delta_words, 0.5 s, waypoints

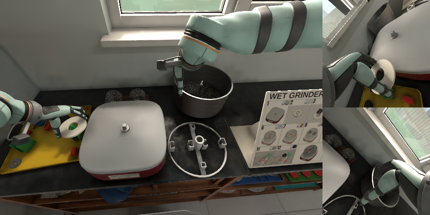R 59 289 361, 0 100 -1, -8 1 100, 81, tips 13 -10 103, 18 89 104, 3 90 105. L -300 409 270, 2 100 3, -61 4 -79, 81, tips 13 10 103, 17 -84 106, 3 -85 105. Base. Camera 560, 1 75 66, 100 -1 0

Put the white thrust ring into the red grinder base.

R right 0 tipaway 0 L right 115 up 17 away 7 cw 15 close 13t499492502i500505501m501503500 B500500500
